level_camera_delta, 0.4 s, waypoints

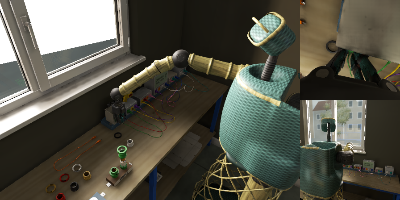R -213 1073 1207, 1 100 -1, 62 0 79, 16. Camera 1162, 0 59 81, 100 -1 0

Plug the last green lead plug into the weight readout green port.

R491499507500500501484
